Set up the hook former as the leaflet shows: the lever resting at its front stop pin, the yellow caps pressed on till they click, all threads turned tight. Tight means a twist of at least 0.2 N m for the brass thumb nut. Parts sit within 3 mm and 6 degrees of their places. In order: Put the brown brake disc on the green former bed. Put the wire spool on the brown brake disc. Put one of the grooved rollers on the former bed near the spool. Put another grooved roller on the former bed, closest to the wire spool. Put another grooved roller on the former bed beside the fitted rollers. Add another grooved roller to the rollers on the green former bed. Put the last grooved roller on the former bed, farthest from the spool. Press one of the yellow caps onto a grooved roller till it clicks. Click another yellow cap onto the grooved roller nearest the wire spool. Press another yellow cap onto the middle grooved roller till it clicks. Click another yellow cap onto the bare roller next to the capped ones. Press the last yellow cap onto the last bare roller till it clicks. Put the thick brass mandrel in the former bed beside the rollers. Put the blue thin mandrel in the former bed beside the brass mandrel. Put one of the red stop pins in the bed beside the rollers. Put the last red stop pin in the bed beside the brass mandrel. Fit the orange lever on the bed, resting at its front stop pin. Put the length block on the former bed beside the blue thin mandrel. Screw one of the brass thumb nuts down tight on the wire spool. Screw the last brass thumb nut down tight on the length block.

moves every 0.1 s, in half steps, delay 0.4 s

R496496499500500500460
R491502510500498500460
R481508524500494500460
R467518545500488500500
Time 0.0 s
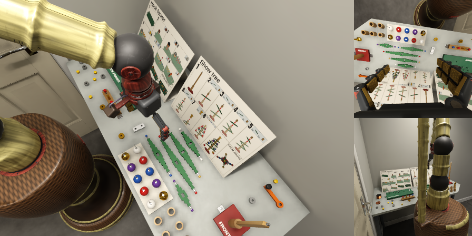C563 R479644313501600500432501573132e384530305

R454524562500482500460
R441530581500476500460
R432534598502472501460
R426538606502468501460
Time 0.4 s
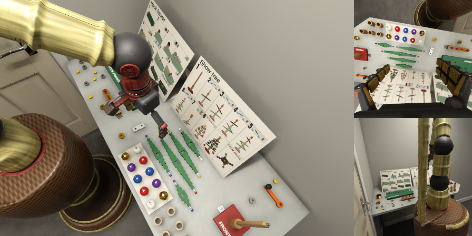C563 R476646318500600500428501570124e383530306

R423542610502468501468
R423546610502468501500
R425548610502468501500
R425550610504466501500
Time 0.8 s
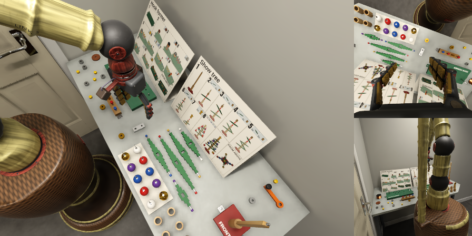C563 R463654337501600499416501554088e378530310

R423550610504466501500
R423552608503468503500
R425552608503468503500
R427554609504468501500
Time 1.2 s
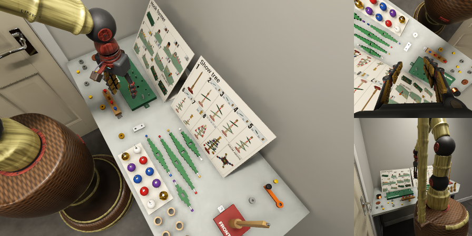C563 R447664361501600499406502533066e378531316

R425554608504468501500
R425554608503468503500
R427552609503468503500
R427552609503468503500
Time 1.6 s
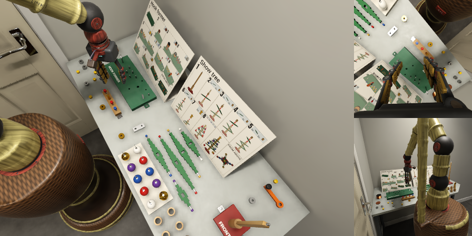C563 R432676385501600499401501510066e380535329

R426552611504468501500
R427550609504468501500
R427548609503466503500
R427546609503466503500
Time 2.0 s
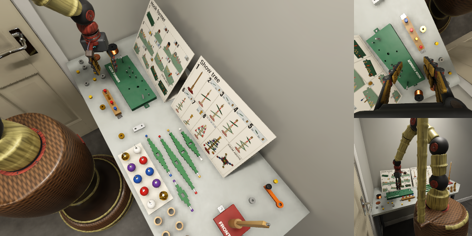C563 R416688408501600499401500487066e381542346

R427544609504468501500
R433540600504472501500
R443536586504474501500
R457532567503480503500
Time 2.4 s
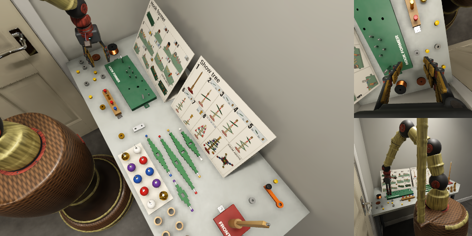C563 R400699432500600499407500464066e377553365

R468526547503486503500
R482518528504492501500
R493510511502496501500
R500504500
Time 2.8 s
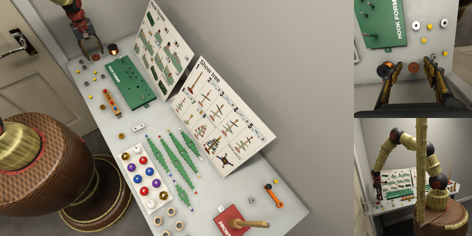C563 R388707450500600499415500447066e372563378

hold
hold
hold
hold
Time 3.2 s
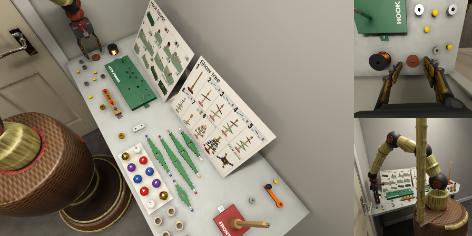C563 R385711454500600499417500444066e371566382

R501496498
R501494496
R501492496
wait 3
R499498498
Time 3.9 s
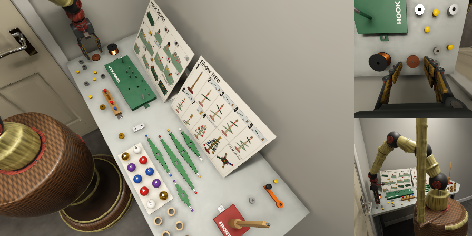C563 R386711454500600500417500444066e372566382

R498502499
R497504503
R497504503
R497504503
R498504499
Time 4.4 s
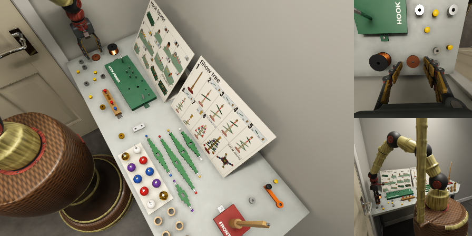C563 R385711454500600500417500444066e372566382

R499506498
R501506496
R501506498
R501506498
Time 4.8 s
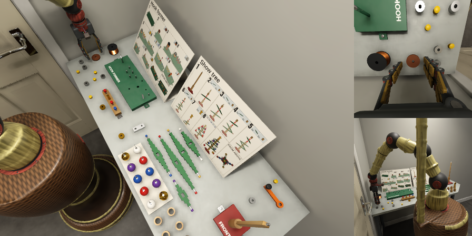C563 R385713455500600499417500444066e371568383

R499508496
R499508496
R499506498
R501506498
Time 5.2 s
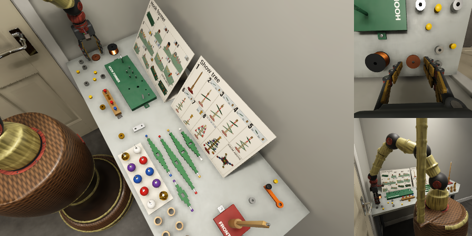C563 R385715455500600500417500444066e372569384

R501506498
R501506496
R499506496
R499506496
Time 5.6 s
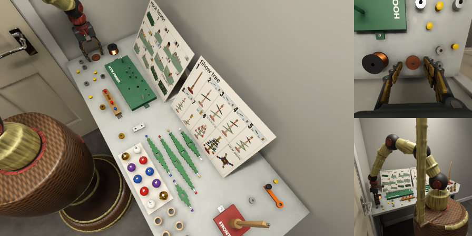C563 R385717455500600500417500444066e372571385

R499496498
hold
hold
R501496496
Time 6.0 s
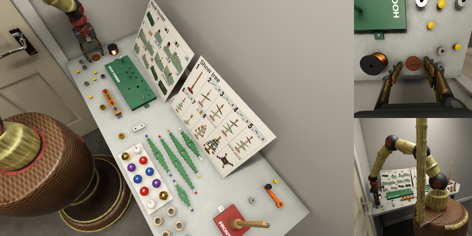C563 R385718455500600500417500444066e372571385

hold
hold
R499494498500500500460
R499490498500500500460
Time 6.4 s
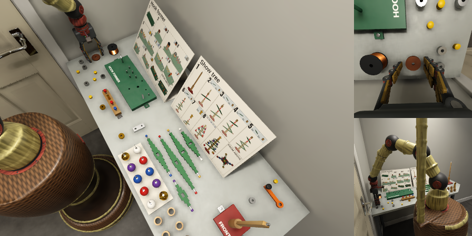C563 R385718455500600500417500444066e372571385

R501490498502500501460
hold
R501496496500500500460
R499496498500500500460
R499496498500500500490
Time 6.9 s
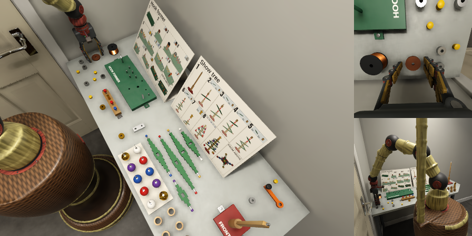C563 R385718455500600500417500444062e372571385

R499496498500500500490
R501496498500500500490
hold
hold
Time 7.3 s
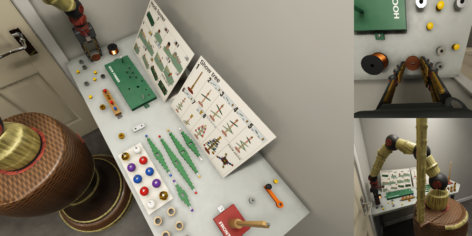C563 R385717455500600500417500444045e372571385

hold
R499484496
R501470496
R514456493
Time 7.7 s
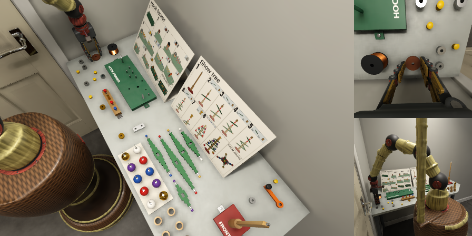C563 R385717455500600500417500444045e372571385

R528452487
R546446482
R562442477
R580442472
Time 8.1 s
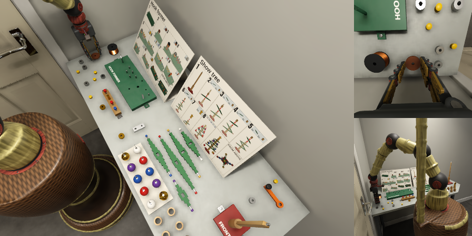C563 R386713455500600500417500444045e372568383

R592446467501502498500
R599454465
R597462464
R585474469
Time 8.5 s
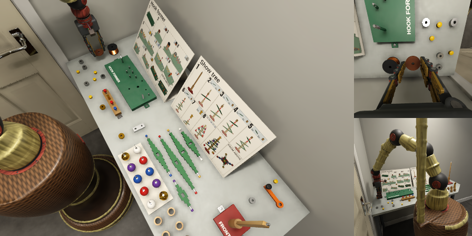C563 R399702451499600500417500444045e378561376

R569486473
R553496481
R537502485
R519504491
